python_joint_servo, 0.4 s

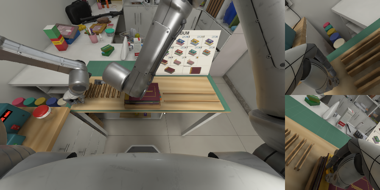R joints 129 17 -118 132 64 -61 154, 462 84 112, 0 0 -100, 99 -12 0, 7, tips 16 38 134, 26 64 135, 7 59 134, -11 47 60. L joints 97 70 -123 122 -108 83 -18, 431 386 24, 1 0 -100, 0 -100 0, 0, tips 17 -41 133, 18 -62 134, 7 -47 79, -11 -44 69. Torso joints 617. Base. Head 0 55. Camera 125 0 537, 57 0 -82, 0 -100 0
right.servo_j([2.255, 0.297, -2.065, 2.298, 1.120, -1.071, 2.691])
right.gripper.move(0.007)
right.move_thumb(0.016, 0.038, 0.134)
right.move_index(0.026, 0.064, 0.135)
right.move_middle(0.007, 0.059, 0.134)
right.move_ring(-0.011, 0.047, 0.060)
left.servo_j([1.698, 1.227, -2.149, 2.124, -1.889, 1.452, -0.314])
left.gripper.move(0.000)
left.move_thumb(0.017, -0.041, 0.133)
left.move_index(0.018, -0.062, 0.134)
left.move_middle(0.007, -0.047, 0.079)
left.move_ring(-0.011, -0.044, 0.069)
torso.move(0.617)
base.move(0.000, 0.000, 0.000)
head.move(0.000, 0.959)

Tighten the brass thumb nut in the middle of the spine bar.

right.servo_j([2.254, 0.296, -2.065, 2.294, 1.122, -1.070, 2.688])
right.gripper.move(0.000)
right.move_thumb(0.017, 0.056, 0.127)
right.move_index(0.025, 0.054, 0.133)
right.move_middle(0.007, 0.057, 0.133)
right.move_ring(-0.012, 0.047, 0.060)
left.servo_j([1.689, 1.222, -2.151, 2.120, -1.892, 1.447, -0.314])
left.gripper.move(0.003)
left.move_thumb(0.017, -0.037, 0.134)
left.move_index(0.017, -0.066, 0.135)
head.move(-0.001, 0.958)
